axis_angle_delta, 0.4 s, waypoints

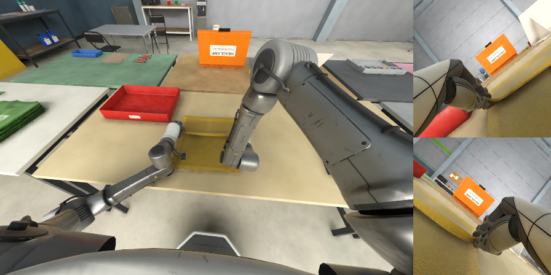R 650 -96 38, 70 -1 -71, 71 10 70, 0, tips 17 40 135, 26 54 136, 7 55 136, -11 52 132. L 639 197 38, 70 0 -71, -71 10 -70, 0, tips 17 -44 136, 26 -56 136, 7 -56 136, -11 -52 131. Base. Head 6 49. Camera 133 9 575, 65 6 -75, 10 -100 0

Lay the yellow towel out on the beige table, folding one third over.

right position: -0.1 0.0 0.0; rotation: 0.42 0.90 -0.07 0.2; gripper: 2.4; thumb: -0.2 -1.1 -0.1; index: -0.1 1.8 -0.1; middle: -0.1 1.7 -0.1; ring: 0.0 1.7 0.0
left position: 0.0 0.0 0.0; rotation: -0.75 0.63 -0.19 0.2; gripper: 2.5; thumb: -0.2 1.4 -0.2; index: -0.2 -1.8 -0.1; middle: -0.1 -1.6 -0.1; ring: 0.0 -1.6 0.0
base: 0.0 0.0 0.0
head: -0.6 0.0
